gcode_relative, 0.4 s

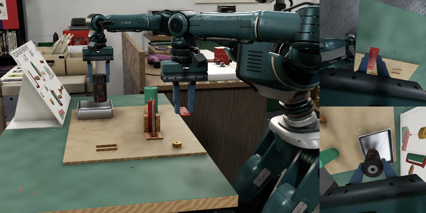R 615 -236 142, 0 0 -100, 100 0 0, 50. L 404 290 161, 0 0 -100, 100 0 0, 23. Base. Camera 606 1238 427, -14 -96 -26, -99 15 -1

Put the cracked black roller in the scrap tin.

T1 G91 G1 X0.3 Y0.6 Z-39.8 A0.0 B0.0 C0.0 S38.0
T2 G91 G1 X0.0 Y0.0 Z0.0 A0.0 B0.0 C0.0 S11.5
